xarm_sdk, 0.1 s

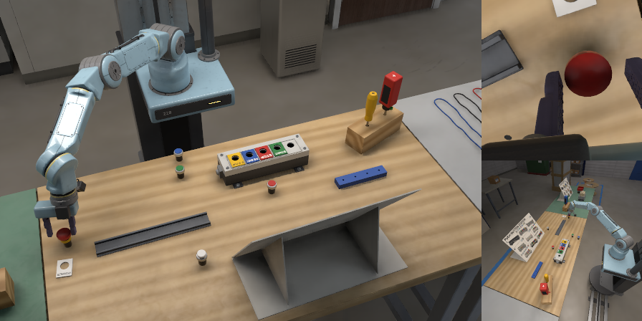R 702 -421 60, 33 -8 -94, -24 -97 0, 51. Base. Camera 1671 -256 1170, -67 22 -70, 33 95 -2
arm.set_servo_cartesian([702.2, -421.4, 59.8, 180.0, -19.7, -14.2])
arm.set_gripper_position(600)
base.move(0.0, 0.0, 0.0)

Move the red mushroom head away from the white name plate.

arm.set_servo_cartesian([701.9, -423.6, 50.8, 180.0, -19.7, -14.7])
arm.set_gripper_position(128)
base.move(0.0, 0.2, 0.0)
